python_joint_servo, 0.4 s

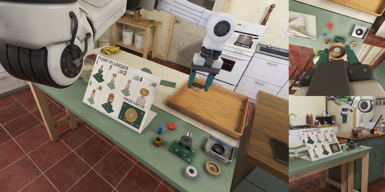R joints -13 109 102 93 -109 -78 -93, 733 -275 311, 0 0 -100, 29 -96 0, 56. Torso joints 539. Base. Camera 157 -295 609, 75 32 -58, 46 -88 11
arm.servo_j([-0.233, 1.908, 1.782, 1.632, -1.899, -1.354, -1.619])
arm.gripper.move(0.056)
torso.move(0.539)
base.move(0.000, 0.000, 0.000)

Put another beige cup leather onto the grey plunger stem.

arm.servo_j([-0.222, 1.911, 1.776, 1.661, -1.897, -1.349, -1.660])
arm.gripper.move(0.046)
base.move(0.000, 0.000, -0.001)
